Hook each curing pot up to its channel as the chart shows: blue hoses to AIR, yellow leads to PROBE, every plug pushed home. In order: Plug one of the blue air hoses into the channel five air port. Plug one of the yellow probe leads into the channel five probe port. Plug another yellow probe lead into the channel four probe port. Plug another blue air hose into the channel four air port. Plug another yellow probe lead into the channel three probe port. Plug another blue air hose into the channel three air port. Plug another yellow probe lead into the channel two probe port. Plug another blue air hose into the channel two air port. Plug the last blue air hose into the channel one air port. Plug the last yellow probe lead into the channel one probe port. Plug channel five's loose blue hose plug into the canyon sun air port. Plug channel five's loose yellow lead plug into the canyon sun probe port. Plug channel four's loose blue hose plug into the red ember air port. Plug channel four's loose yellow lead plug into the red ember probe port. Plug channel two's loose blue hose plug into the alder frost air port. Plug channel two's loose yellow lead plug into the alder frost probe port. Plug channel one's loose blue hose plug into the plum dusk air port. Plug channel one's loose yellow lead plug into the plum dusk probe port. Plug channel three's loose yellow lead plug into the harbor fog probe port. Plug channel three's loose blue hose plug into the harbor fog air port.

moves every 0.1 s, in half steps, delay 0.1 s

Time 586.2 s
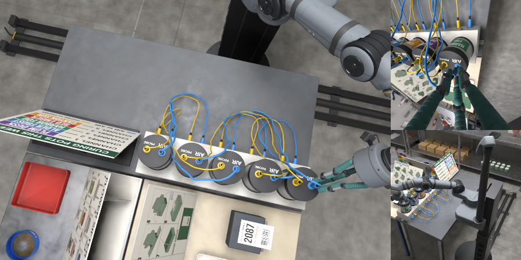C578 R596703254456586474577551539018e597637322

R498508499
hold
hold
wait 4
R498510501
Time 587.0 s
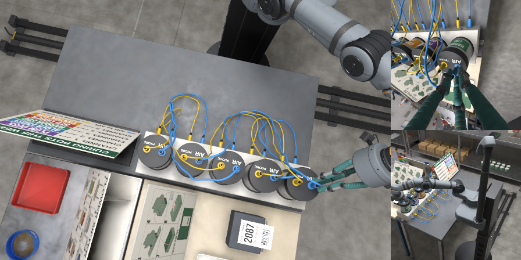C578 R596703254456586474577551539018e597637322

R498518501
R498522501
R497520503
R495522503
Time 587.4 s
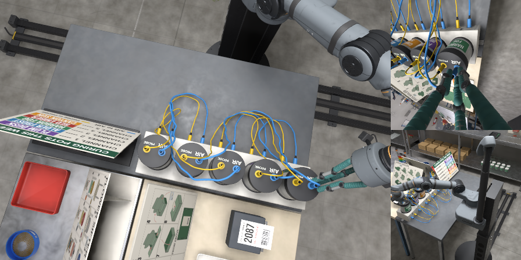C578 R596704254456586473576552539018e597638323

R496522501
R496522501
R496524501
hold
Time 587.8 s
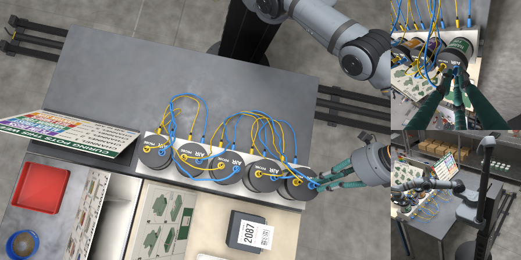C578 R596706254456586473576552539018e597639323

R495518503
R495520503
hold
R495522503
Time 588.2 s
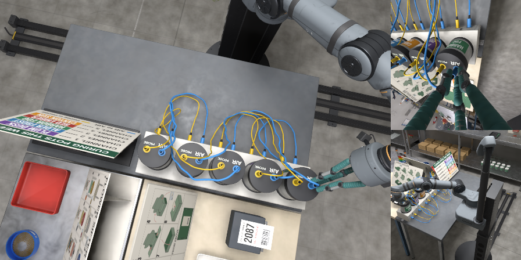C578 R596706254456585472576552539018e597639323

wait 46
R498514501
R499506502505502497510
R499502502
R499500502502500499511
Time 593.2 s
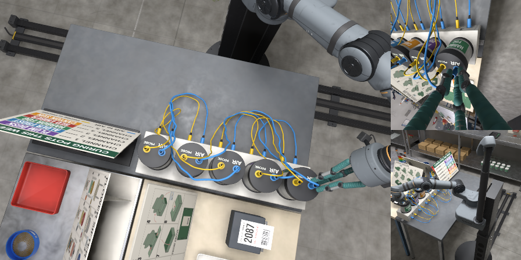C578 R596706254456586474577551539021e597638323

R503492503
R509486505
R517476507
R524466511
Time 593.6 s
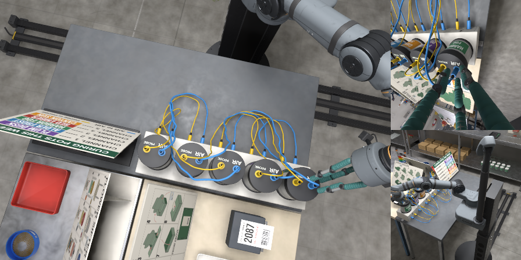C578 R597704255456586474577550540030e598637323

R531452520
R537442528500500500540
R536440538500500500540
R532444552502500501540
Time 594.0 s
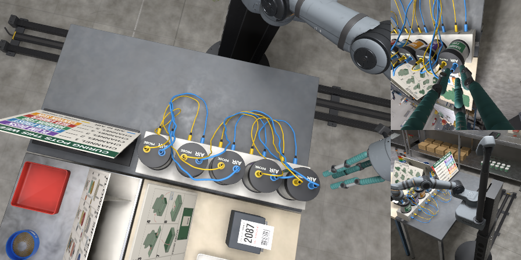C578 R605693260457586474577550539032e602629327

R527454569501500502540
R523462580499502502540
R519466587500502500540e490464553
R517468587502500501540
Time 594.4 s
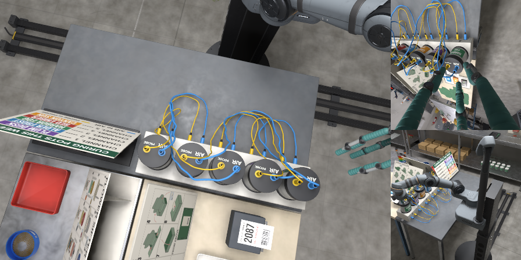C578 R611683275457586473577551539064e601620338

R513474579502502501540
R513480567502502501540
R509488547502502501540
R504492528502502501533
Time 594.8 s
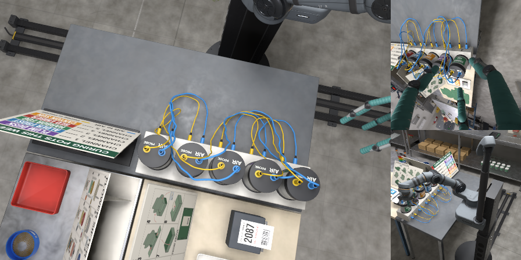C578 R614677291457586473577550539100e600614347

R502496513
R501500504502500501500
hold
R500502500
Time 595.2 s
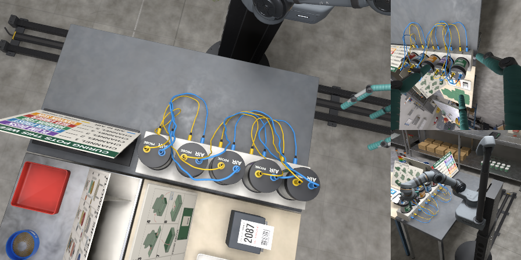C578 R614677293457586474577550539128e600613348

hold
hold
hold
hold
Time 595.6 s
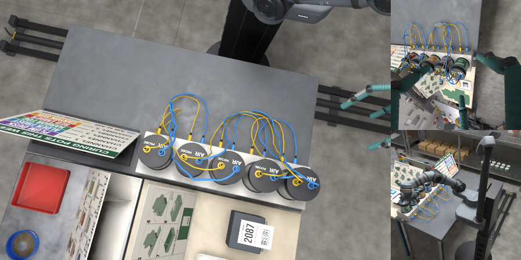C578 R614677293457586474577550539128e600613348

hold
hold
hold
hold
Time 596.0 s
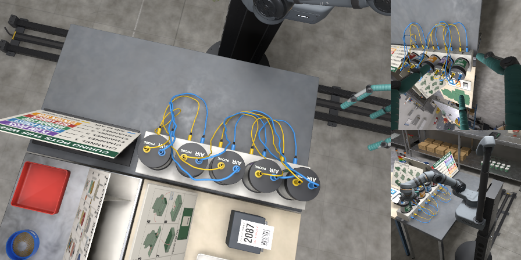C578 R614677293457586474577550539128e600613348

done
